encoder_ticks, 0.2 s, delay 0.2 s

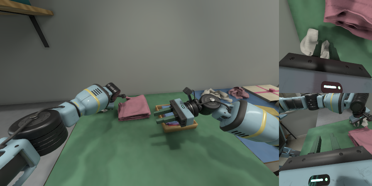R joints 90 57 -62 109 -39 48 -69, 479 -110 198, -2 97 -23, 100 2 -1, 30. L joints 113 4 -91 38 58 -76 134, 749 165 35, 36 31 -88, -92 -1 -39, 24. Torso joints 342. Base. Head -6 34. Camera 223 -9 501, 82 -8 -56, -10 -100 0
3071,2700,1344,3293,1605,2593,1265,30,3332,2097,1009,2482,2705,1187,3573,24,342,0,0,2048,1984,2439

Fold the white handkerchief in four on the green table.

3071,2700,1344,3293,1605,2593,1265,30,3322,2079,1011,2436,2702,1209,3553,24,342,0,0,2048,1984,2439
